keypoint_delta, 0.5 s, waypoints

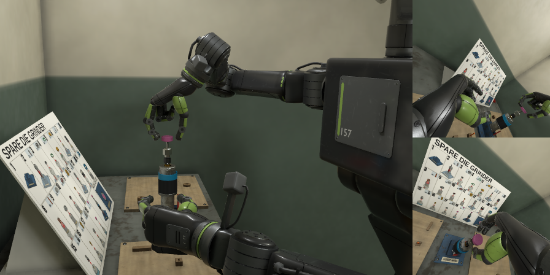R -88 184 905, 1 100 0, -100 1 9, 38, tips 15 20 124, 24 73 125, 7 73 125, -10 40 66, -21 39 59. L -68 253 657, -15 0 99, 99 0 15, 25, tips 15 -19 124, 15 -74 125, 7 -43 74, -10 -40 66, -21 -39 59. Base. Camera 415, 0 20 98, 100 -2 0

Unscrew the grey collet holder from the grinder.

R499500499486501502517501499t499508500i500491500m500493500r500500500l500500500 L499500499496501500505501502t500501500i500499500m500500500r500500500l500500500
